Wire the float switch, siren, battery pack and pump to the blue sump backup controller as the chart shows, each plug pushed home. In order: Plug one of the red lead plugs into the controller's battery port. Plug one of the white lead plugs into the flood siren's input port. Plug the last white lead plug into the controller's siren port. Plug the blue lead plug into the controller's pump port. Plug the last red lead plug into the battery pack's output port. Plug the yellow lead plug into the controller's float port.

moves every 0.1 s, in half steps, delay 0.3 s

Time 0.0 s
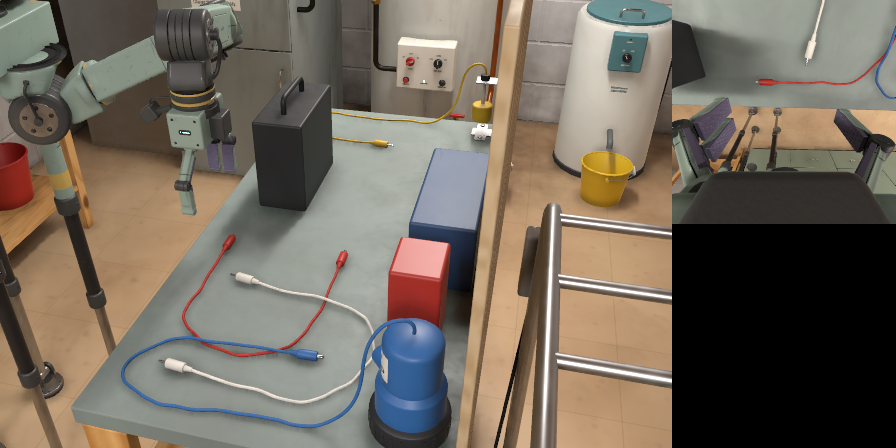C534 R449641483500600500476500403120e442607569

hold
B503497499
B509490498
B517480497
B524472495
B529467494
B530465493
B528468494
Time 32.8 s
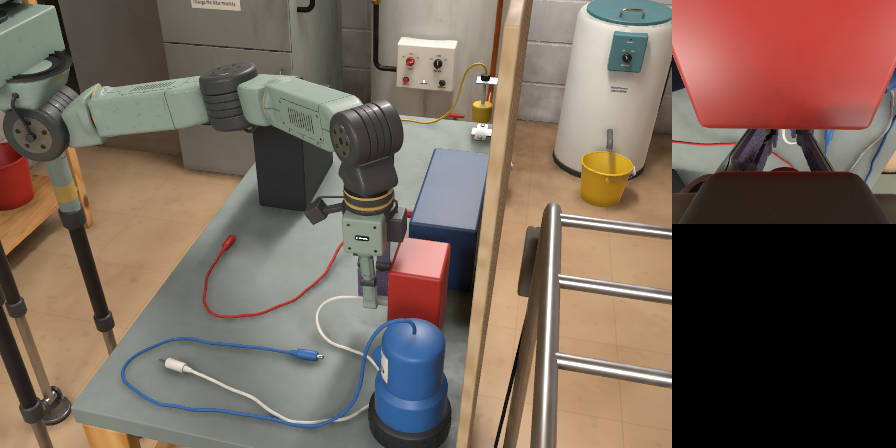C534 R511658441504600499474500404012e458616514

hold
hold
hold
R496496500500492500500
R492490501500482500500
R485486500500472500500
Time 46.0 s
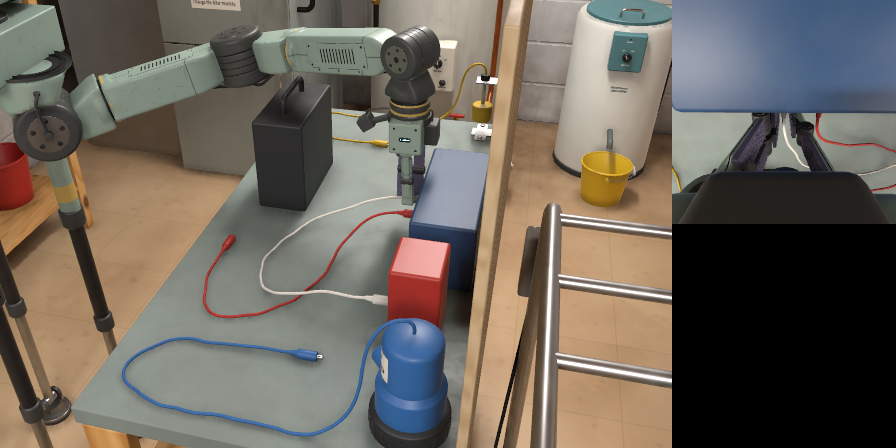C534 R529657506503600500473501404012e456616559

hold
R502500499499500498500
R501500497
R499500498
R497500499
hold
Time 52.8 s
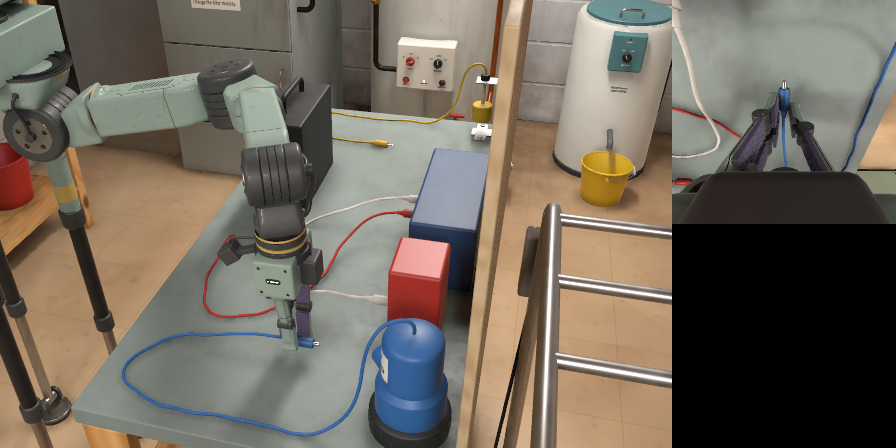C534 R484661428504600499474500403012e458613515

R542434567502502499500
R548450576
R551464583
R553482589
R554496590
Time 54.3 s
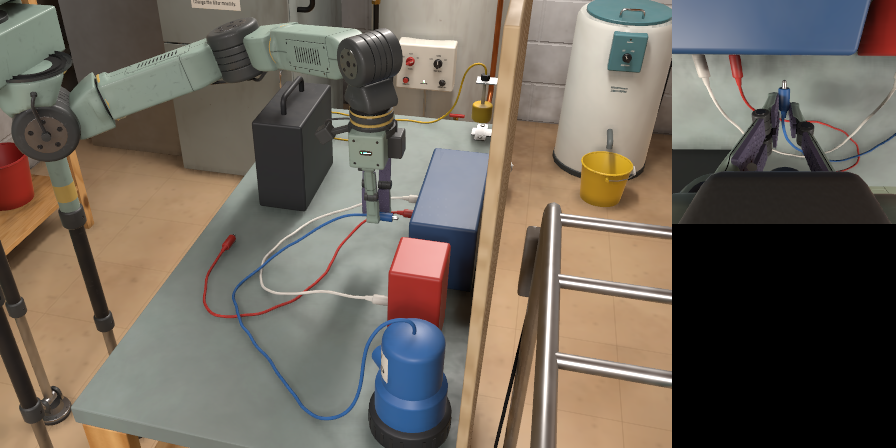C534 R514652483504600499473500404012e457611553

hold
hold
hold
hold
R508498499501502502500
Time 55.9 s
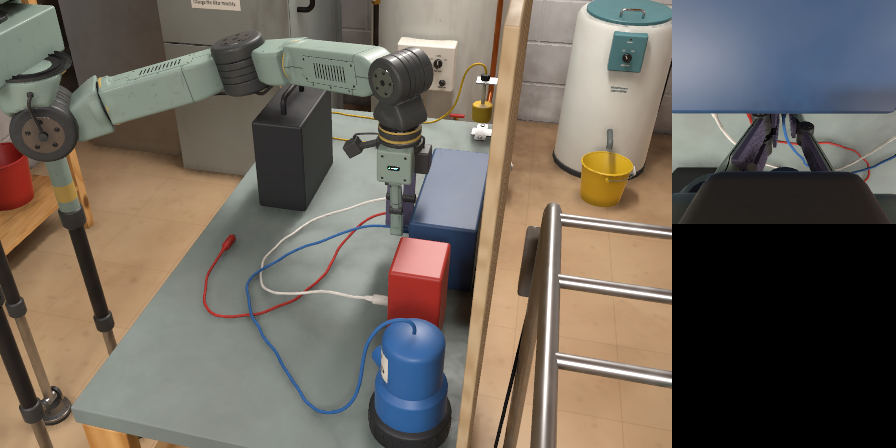C534 R523657484501600500472500404012e459614546

hold
R512500497
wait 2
R502502499499500498500
R500502500499500496500
R498500501
R496500501
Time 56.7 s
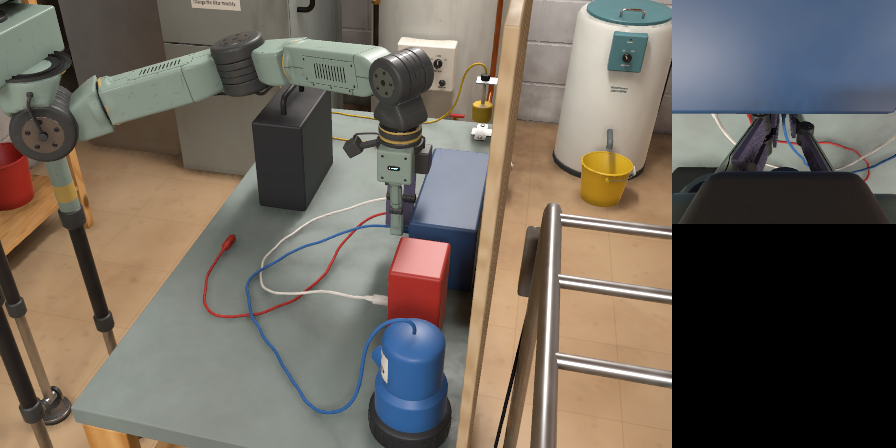C534 R523657484501600500472500404012e459614546

hold
hold
R500500500500500500500
hold
hold
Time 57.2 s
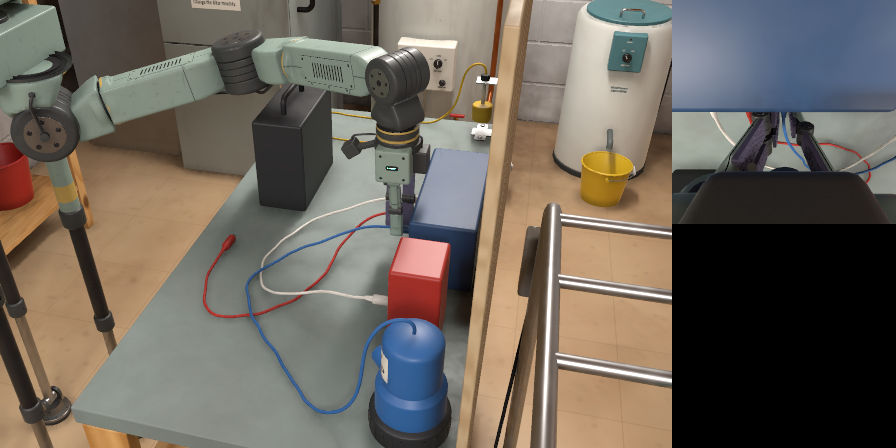C534 R523658484503600499473500404012e459614548

hold
R498500501500500500517
hold
hold
hold
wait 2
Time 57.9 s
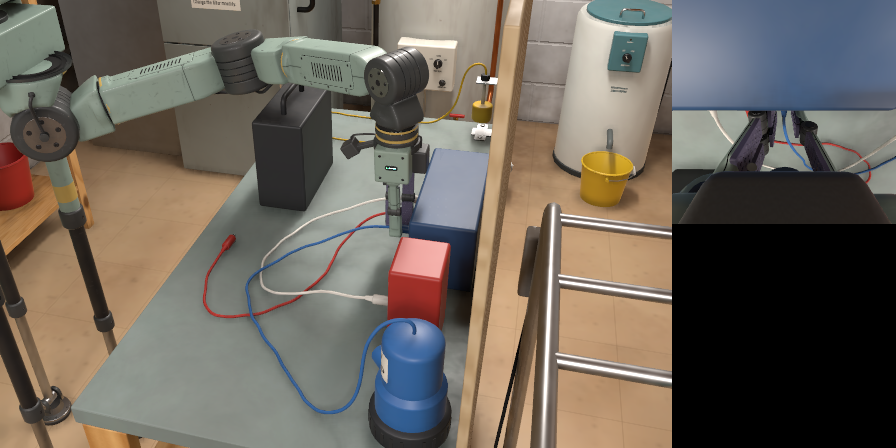C534 R523658484503600499473500404022e459614548

R500498500
R494494500500498500500
R486488502500496500500
R468484502500486500500
R456482503500474500509
R447484502499466498500
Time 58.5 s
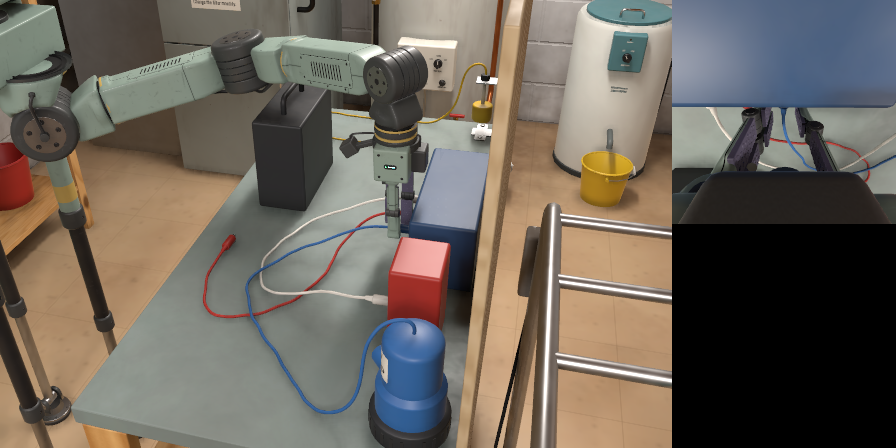C534 R522657484503600499473500404029e458614548

R444488501499462498500
R442492500499462498500
R441494498500464500500
R442496500500464500500
R444496499499464498500
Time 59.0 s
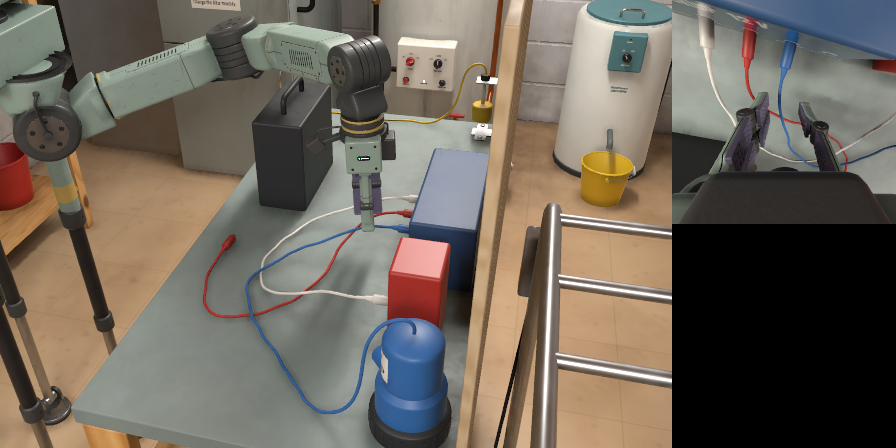C534 R509653485506600500500500400038e456611556

R442498500499462498500
R442498500502464499500
R441500498502464499500
R444500499502464499500
R444500499500464500500
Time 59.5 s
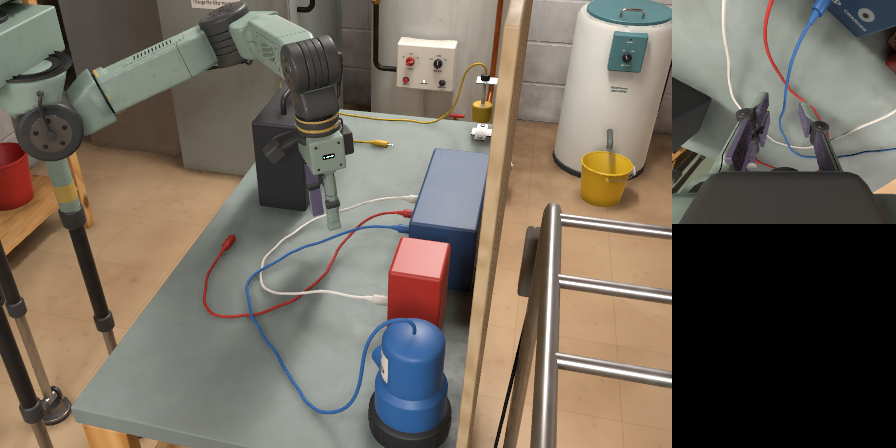C534 R494652485508600502533499406038e452607564

R442498500500462500500
R442498502502462499500
R441498504502464499500
R440500507502464499500
R443500508502464499500
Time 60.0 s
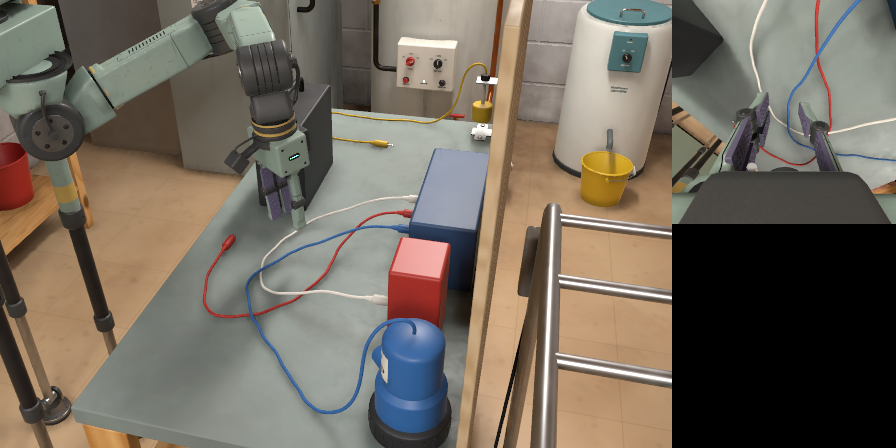C534 R479652485508600506562499422038e449602567

R445500507503464501500
R442500506503462501500e493492505
R442502506502462499500e502510506
R445506507502464499500e501506504
R457508506503468501500
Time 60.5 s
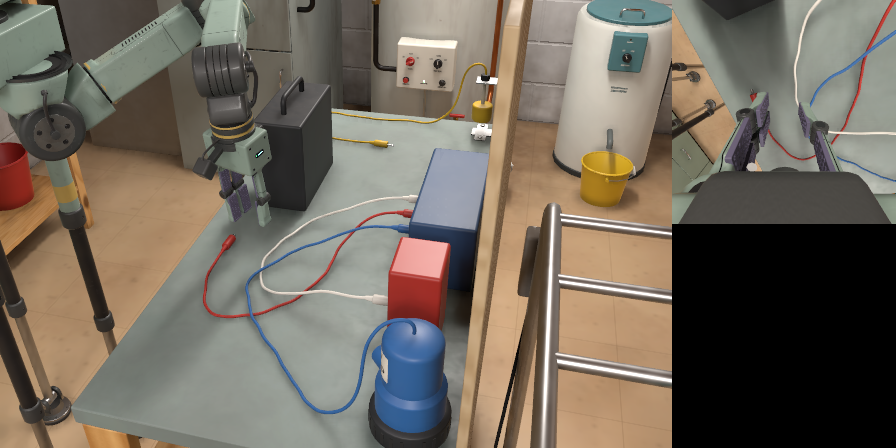C534 R463652486507599510585500447038e445596569

R471508503503474501500
R486506502501486502500
hold
hold
R502500499500500500500
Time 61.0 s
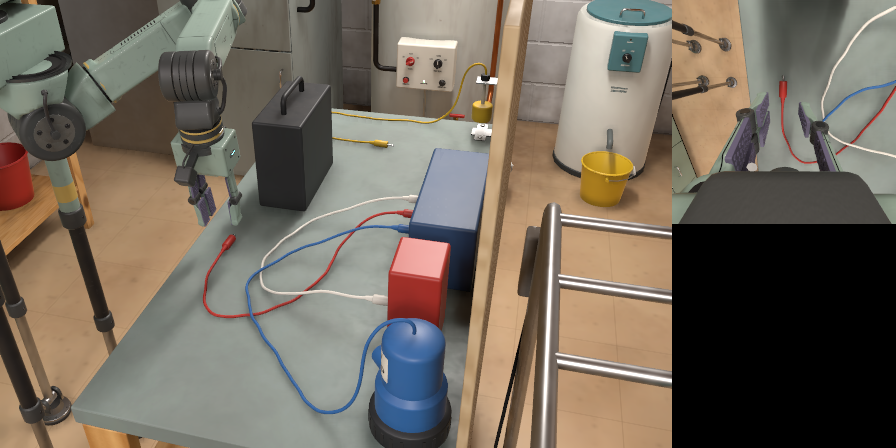C534 R452653488504599513596500473038e445596570

hold
R500506500
R500512500500502500500
R500528500500504500500
R500544500500506500500
R500554500500506500500
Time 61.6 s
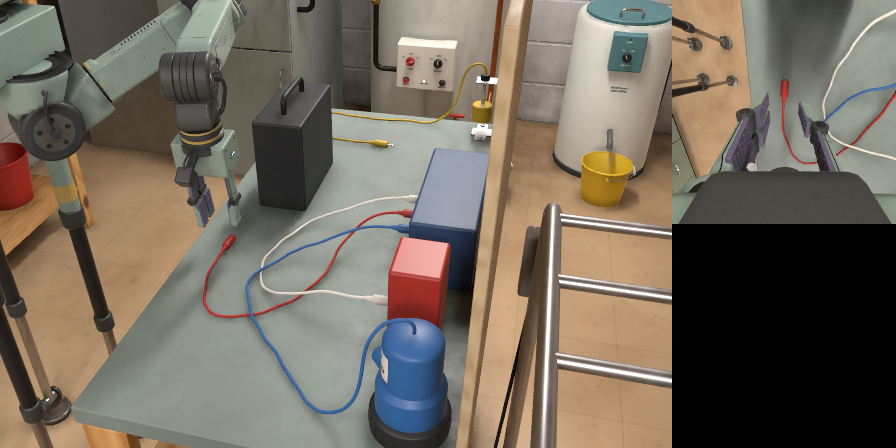C534 R451654488504599513596500474038e445596570

R500552500
R499540498500502500500
R500524500
R500512500
hold
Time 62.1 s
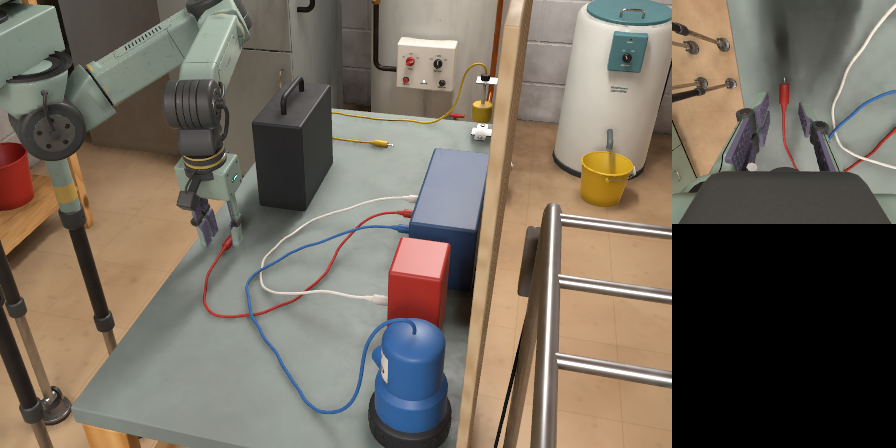C534 R452665488504599513595500470038e447600570

hold
R500502500499500498462
R500500500
hold
hold
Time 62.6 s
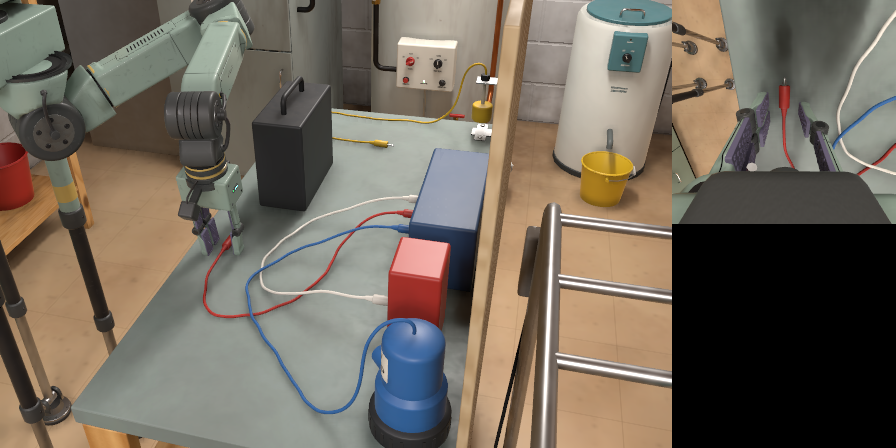C534 R451668488504599513595500469038e448602570

hold
hold
hold
hold
R499490503500510500500
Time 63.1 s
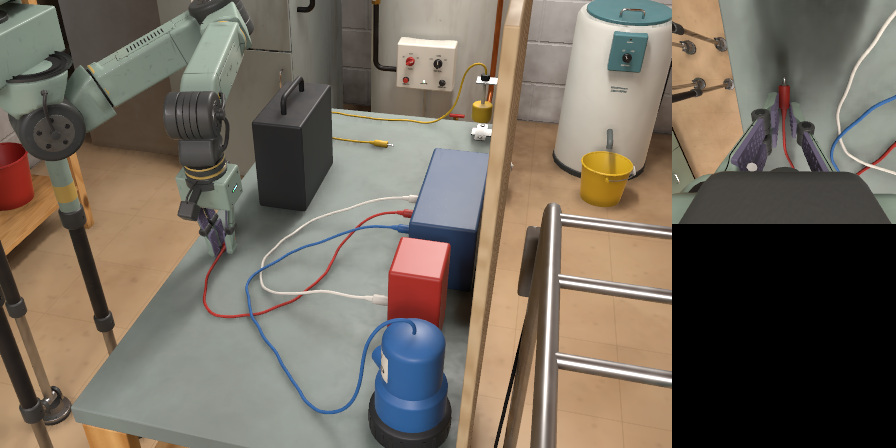C534 R451668488505599513595499469013e447602570

R499480507501520502500
R497470519503528501500
R494464533502534499500
R492462544502538499500
R490468551502536499500
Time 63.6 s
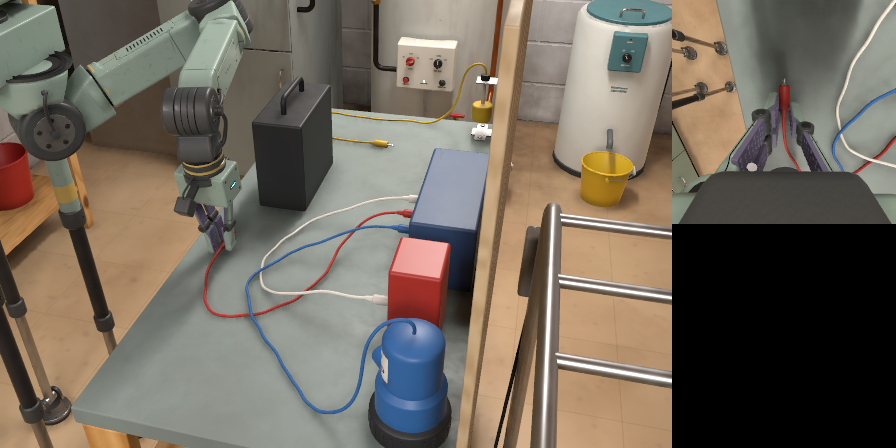C534 R451666488505599513593500463012e447601571

R491474553502536499500
R491478553503536501500
R491480553503536501500
R491482558502536499500
R493484559502536499500e447508560
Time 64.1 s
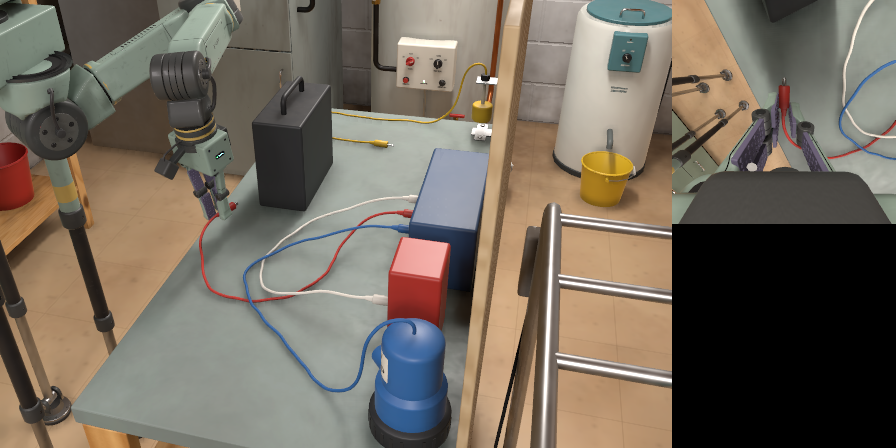C534 R449657500511599511576499435012e440603583

R495486558503536501500e438498560
R499490556502536499500e430492556
R502494558500536500500e429504554
R505500561502538499500e424506552
R507504560502538499500e431520547
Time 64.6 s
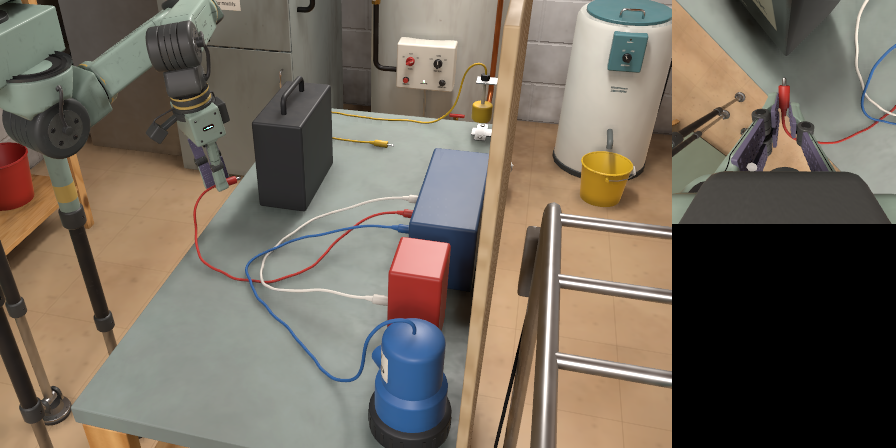C534 R447653515514599508550500413012e427606598

R509508559502536499500e434526544
R511510558500536500500e430522539
R512512558502536499500e439532535
R512512558502538499500e448548532
R515516554502538499500e456556529
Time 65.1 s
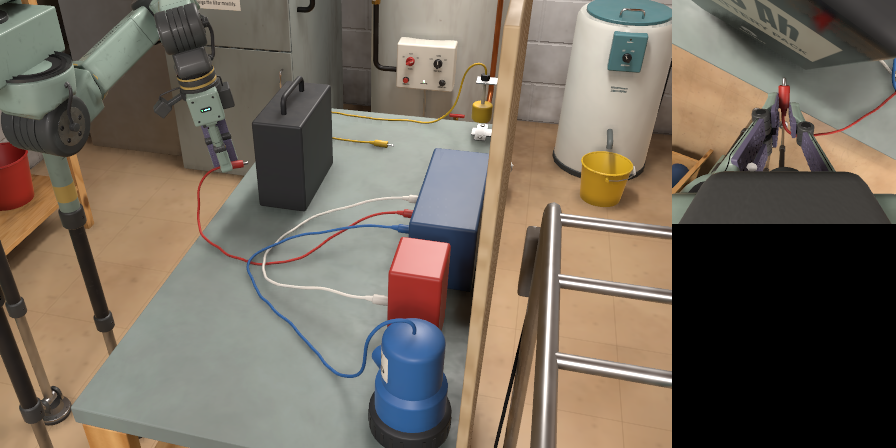C534 R449653530517599503518500402012e409610612

R518516549502536499500e453536523
R517514536501530497500e460510512
R515510520499524498500e476502505
R509504507500514500500
hold
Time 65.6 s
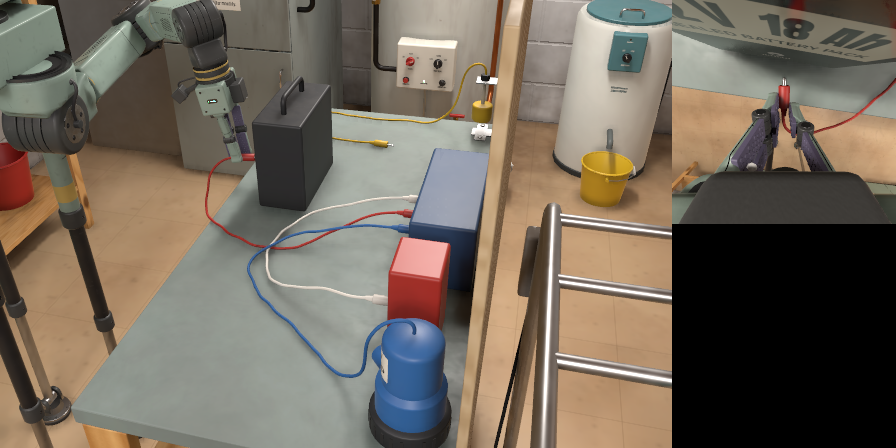C534 R452656545518598497484500401012e394621619

R500500500
hold
hold
R510500498
R519500499
R523500497
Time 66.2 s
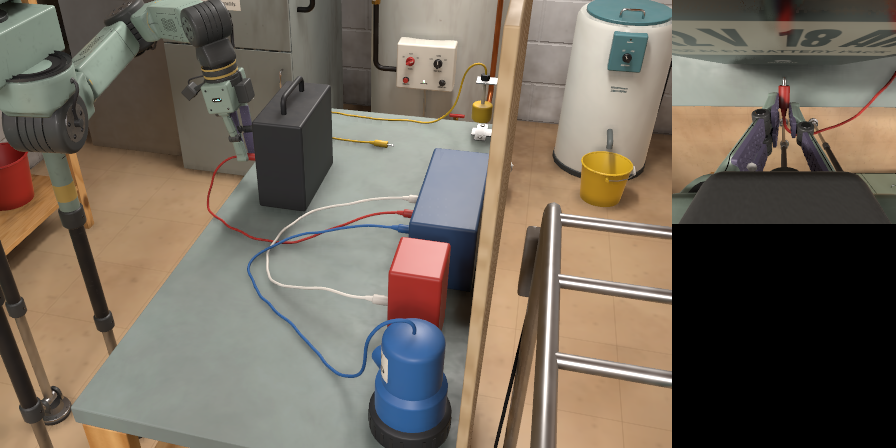C534 R454658548518598495473500404012e392621620

R522500495
R521500494
R523500493
R523500493
hold
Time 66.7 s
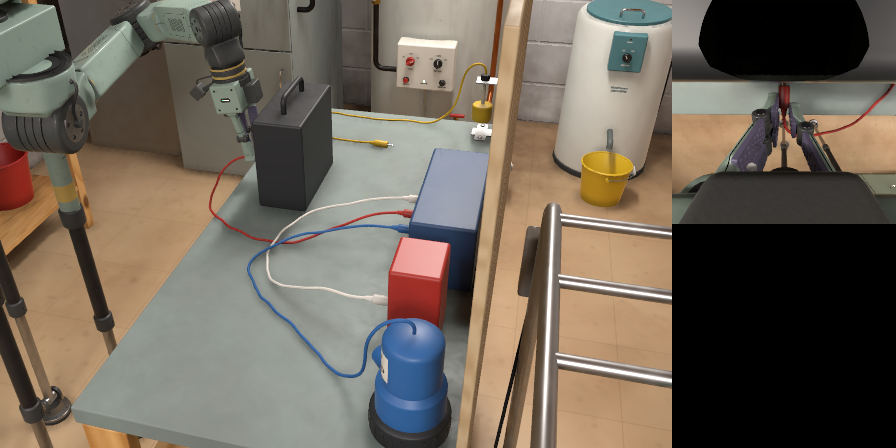C534 R459658547517598495473500404012e395621619

hold
hold
hold
R512502497
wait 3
R504502499499500498500
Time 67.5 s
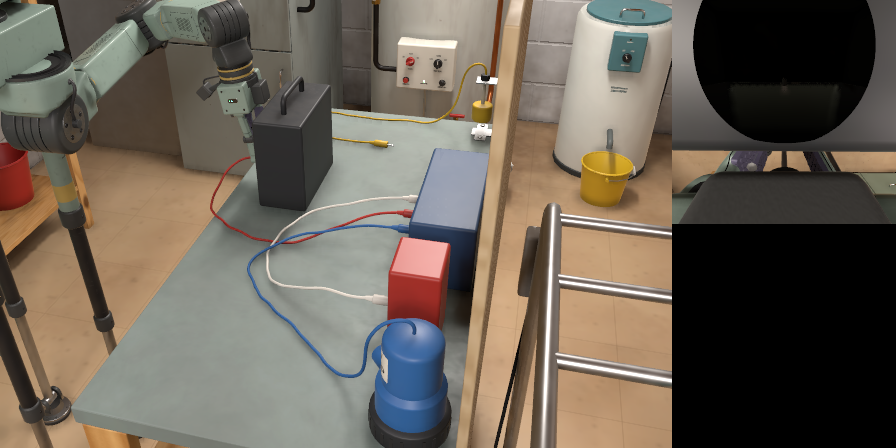C534 R461658546516599496473500404012e399620618

R504502499499500496500
R502502499
R500500500499500496500
R500500500
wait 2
R498500501
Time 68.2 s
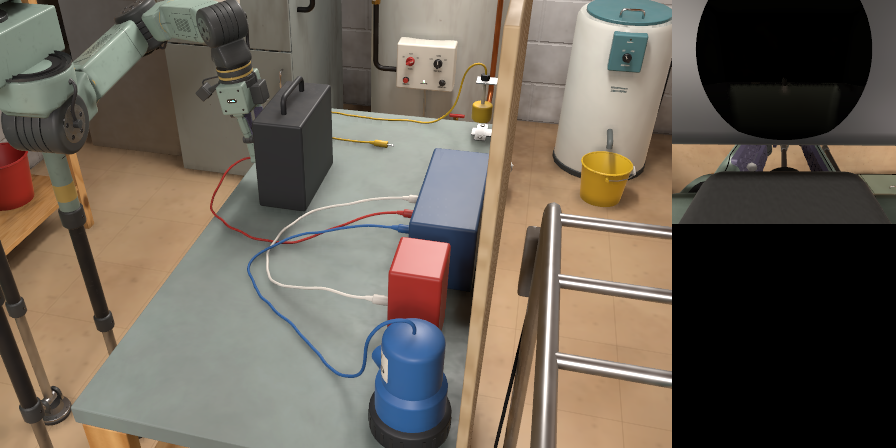C534 R461658546517598495473500404012e398620619

R496500501
hold
hold
R500500500500500500500
hold
hold
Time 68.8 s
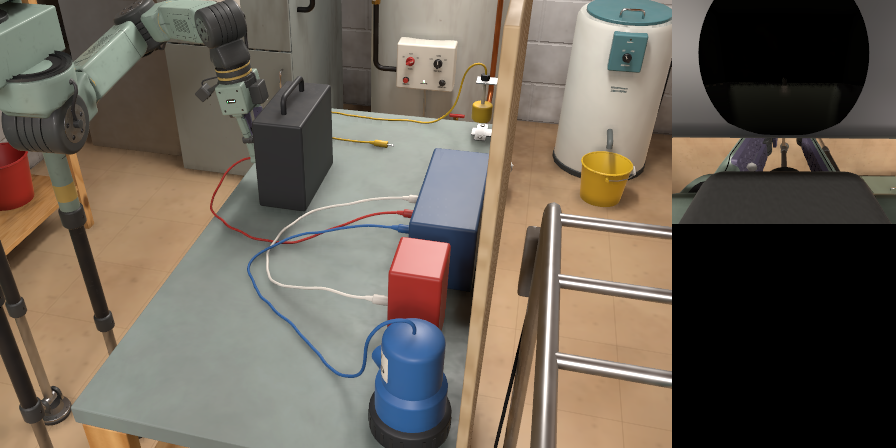C534 R461658546518598495473500404012e397621619

hold
R500500500500500500517
hold
hold
hold
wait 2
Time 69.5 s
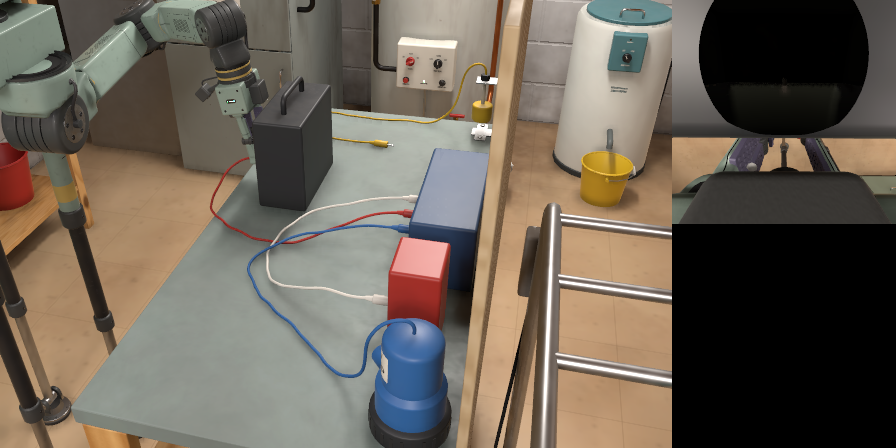C534 R461658546518598495473500404024e397621619

R496496501500500500505
R490486502
R483474505
R469458508
R458448513
R448448515
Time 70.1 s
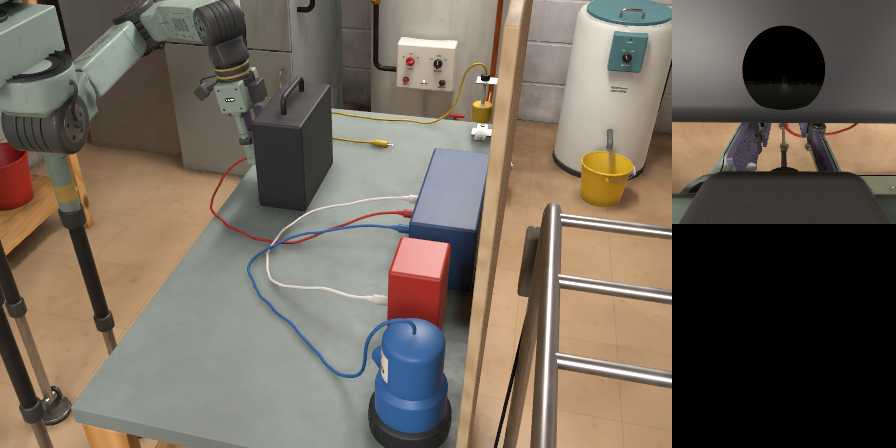C534 R460657547518598495473500404034e396620619

R450458514e444470505
R463474510e448462499
R476486505e463474500
Re482486499
R498498501
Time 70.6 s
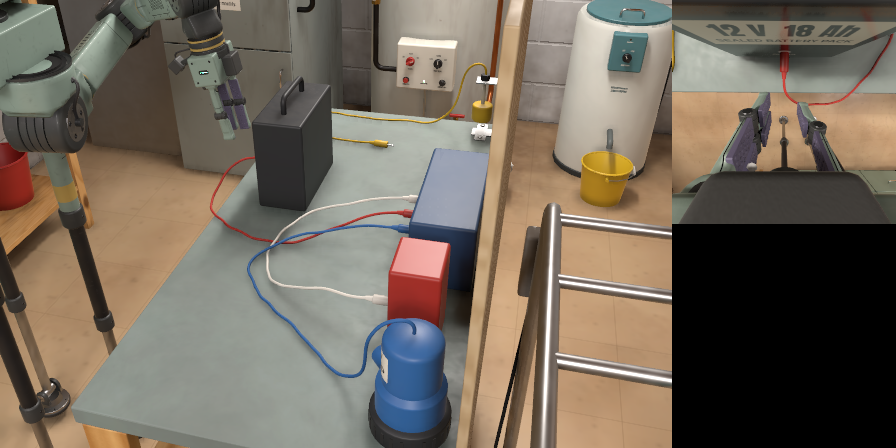C534 R449645550519598495473500404034e386615620

hold
hold
B501501500
B503505500
B506512500
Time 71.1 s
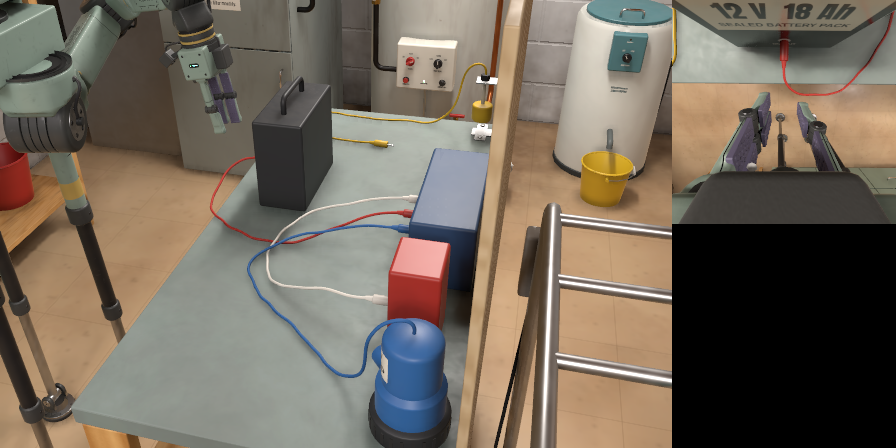C534 R446643550518598495473500404034e381611620

R501502502 B509520500
B513527500
B515532500
B518536499
B519538499
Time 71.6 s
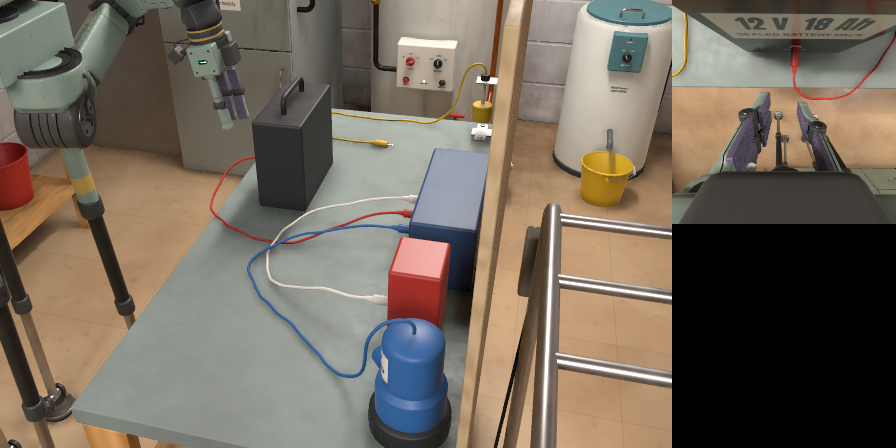C534 R450643555518598495473500404034e385611624

B520540500
B520541500
B519539500
B518537500
B516533500
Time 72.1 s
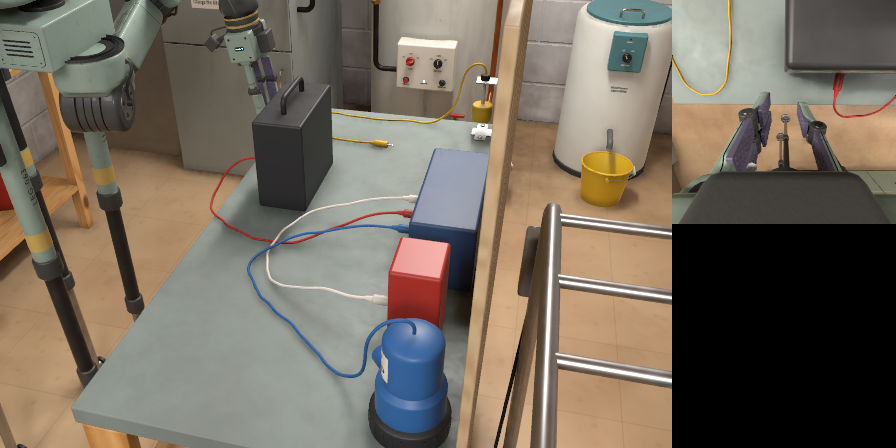C534 R465643572518598495473500404034e399611640

B514528499
B511522500
B507515500
B504508500
hold
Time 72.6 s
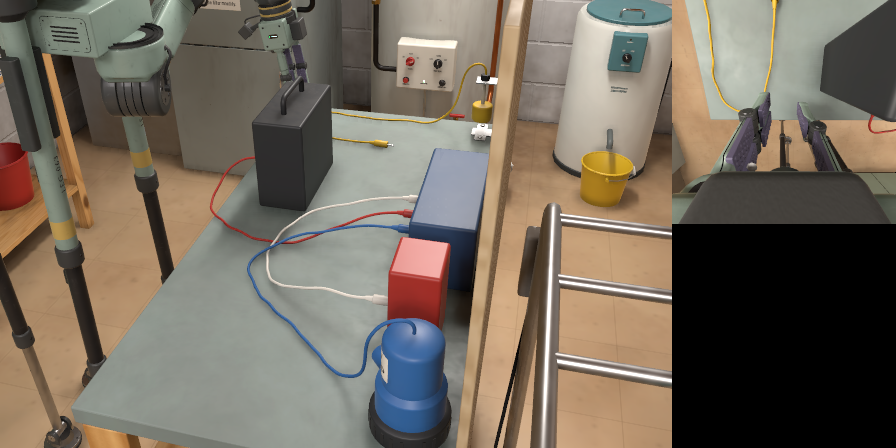C534 R479643586518598495473500404034e413611655

hold
hold
hold
hold
hold
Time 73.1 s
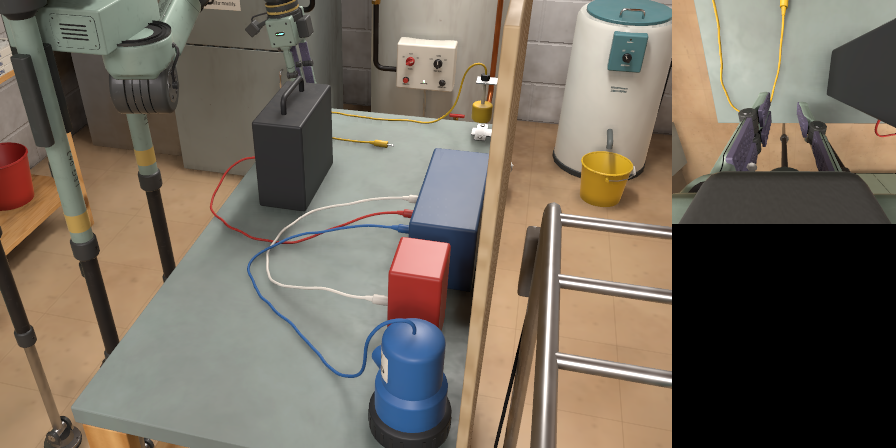C534 R481643589518598495473500404034e416611659

R516504496500500500504
R535510490501500502500
R560518482502502506500
R581522476503502507500
R593522473502504510500
R597522474502504510500e596484461
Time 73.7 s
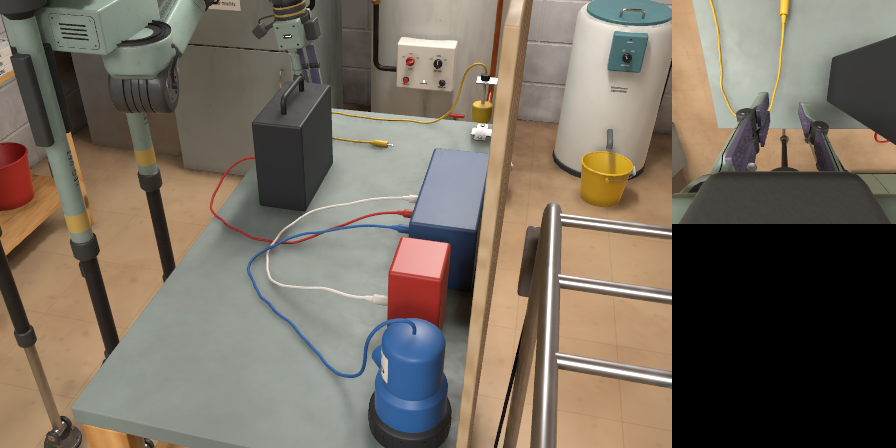C534 R486644587517598495473500404038e420611658

R596524476504504509500
R592526476506502509500
R570524480503502507500
R543520489502502504500
R520510496
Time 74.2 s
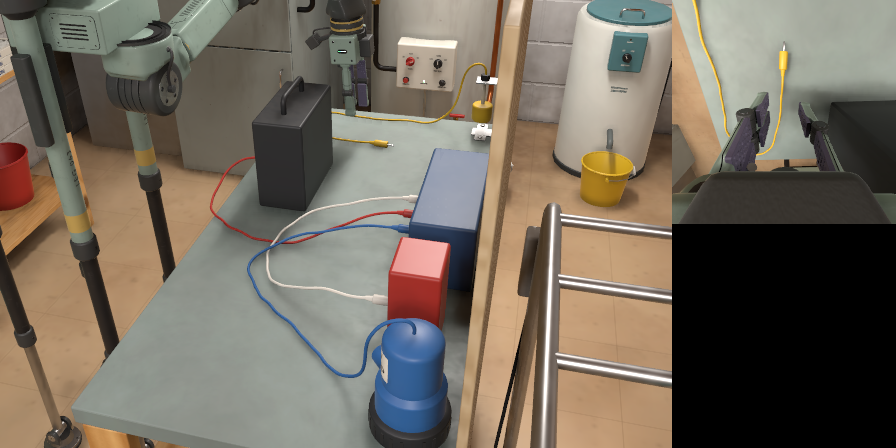C534 R510650581506600498470500405038e444607649

R508504499
hold
hold
R498506501500502500500
R498516501
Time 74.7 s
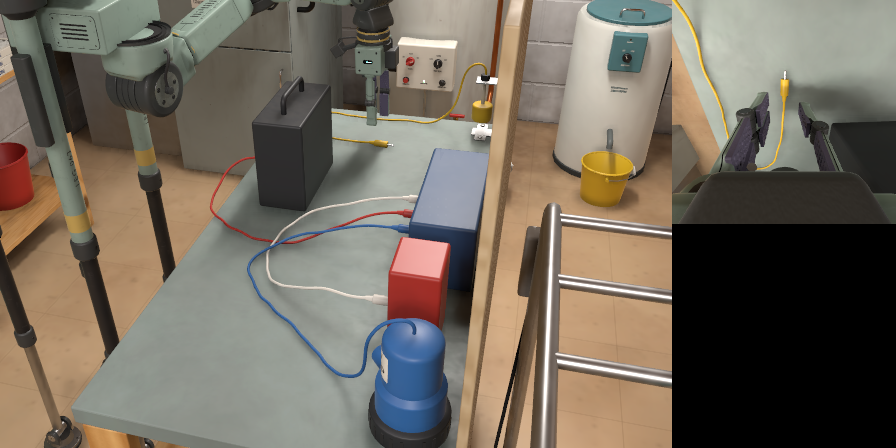C534 R518654579503600499469500405038e454608643

R500532500500502500500
R500544500500502500500
R498550501500504500500
R498548501
R500536500
R500522500
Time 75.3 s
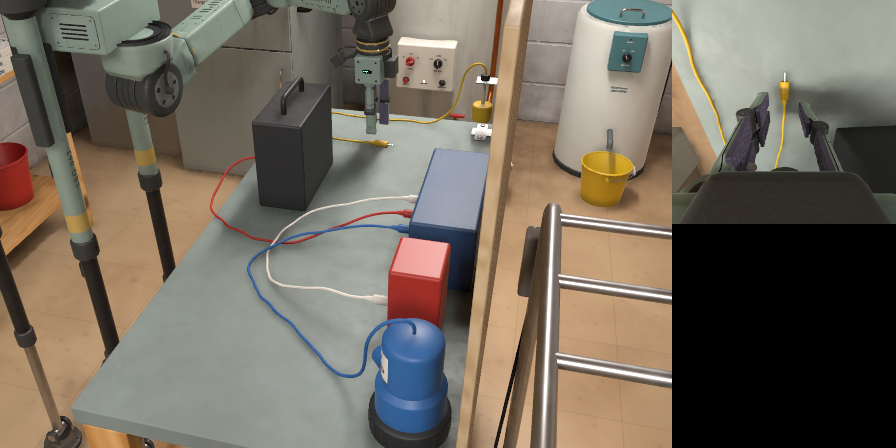C534 R518660579503600499467500405038e455611644

R500512500
R500504500
hold
R500500500500500500462
hold
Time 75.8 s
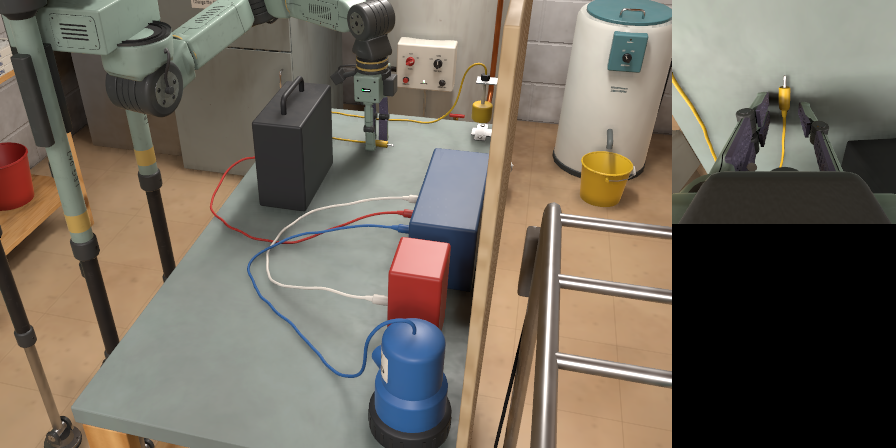C534 R518668579503600499466500406038e455615646

hold
hold
hold
hold
hold
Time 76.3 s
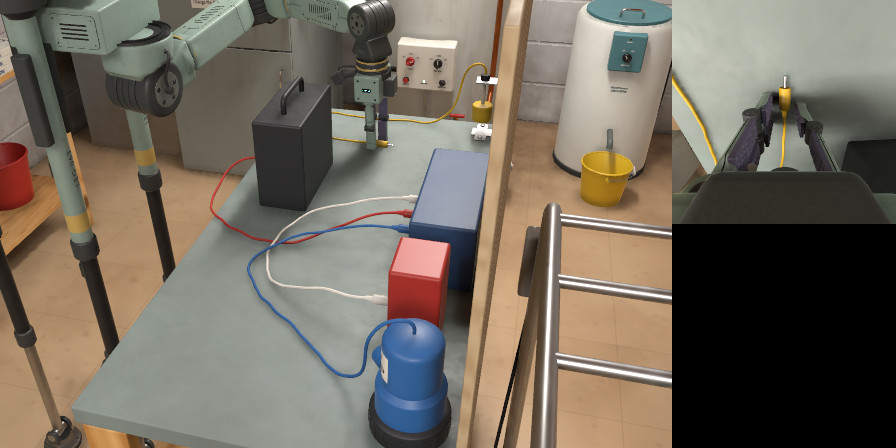C534 R518668579503600499466500406024e455615646

hold
hold
hold
R501484493
R504466483
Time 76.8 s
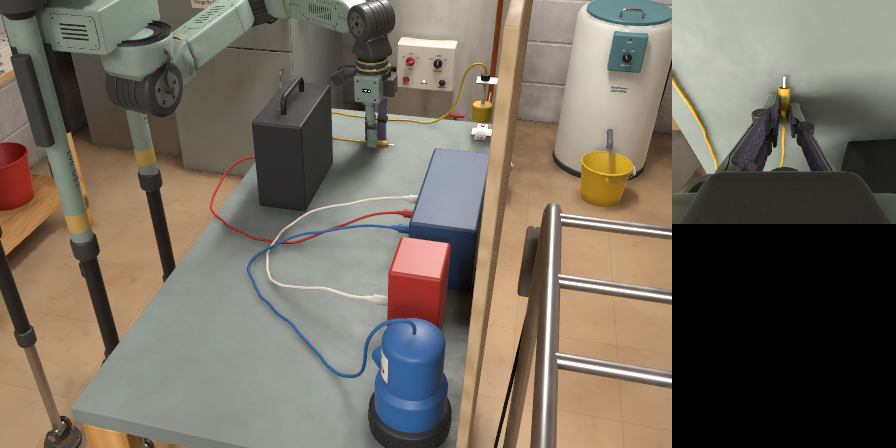C534 R518668579503600499466500406012e455615646

R508454456
R512450428500498500500
R515456410500496500500
R517464403500496500500
R512478398500496500500
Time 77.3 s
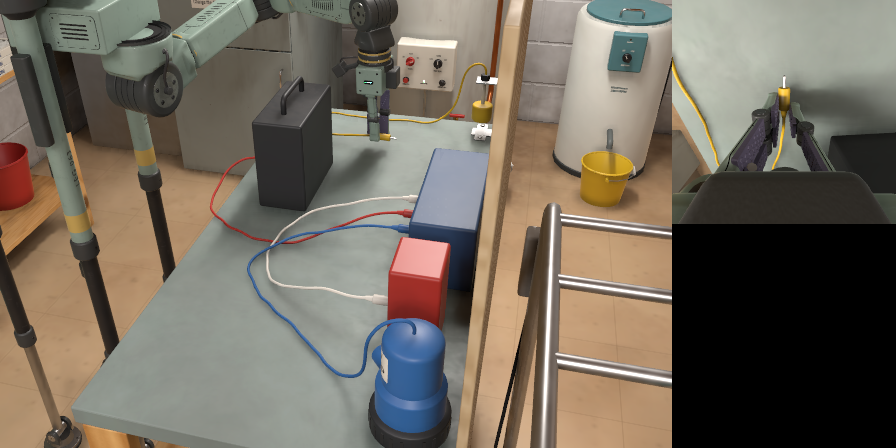C534 R519661572503600499466500406012e458612643

R507490396e553478429
R506500392499496498500e550482426
R504506393e549490424
R505512396499496498500e546498423
R510512401e542500423
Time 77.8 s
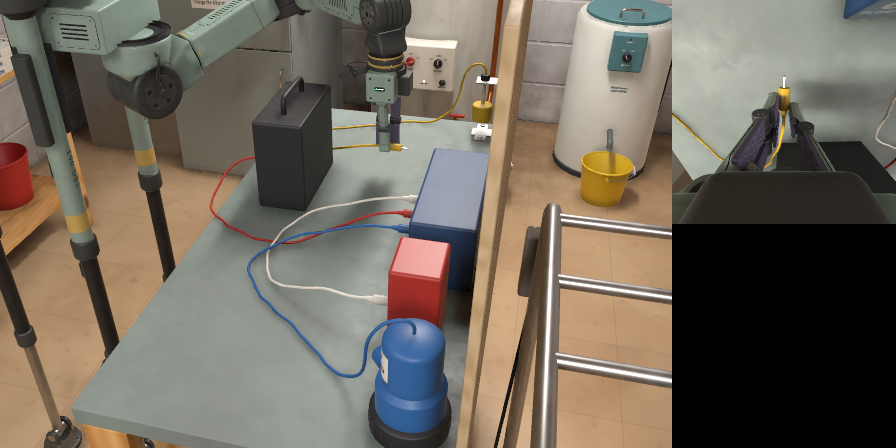C534 R522654545503600500469501405012e473605625

R512510424497496499500e531502438
R513508452
R509506479
R504502494500500500500
hold
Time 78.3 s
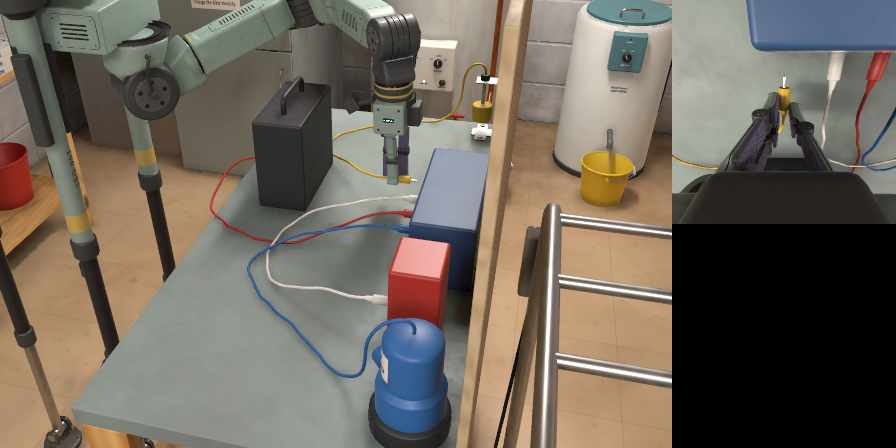C534 R524657521503600500473500404012e485603605

hold
R502500499
R509500496
R519502492
R523502493
R523500493
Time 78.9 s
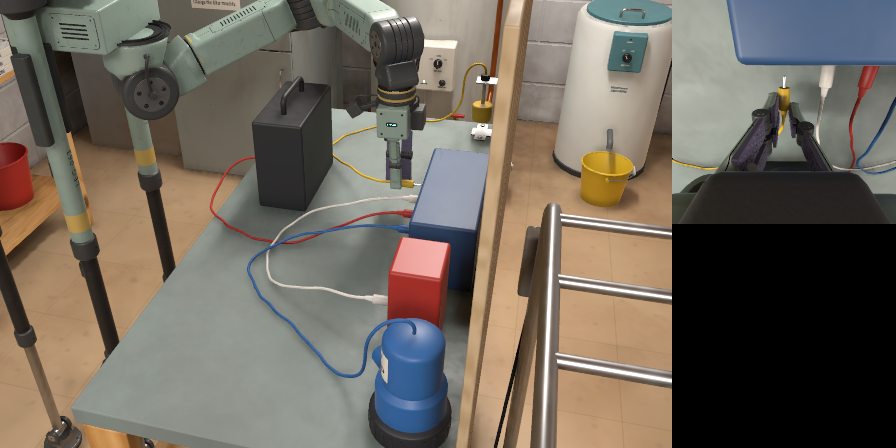C534 R525658520503600499473500404012e486604602

R523500493
R525500492
R521500494
R517500495
hold
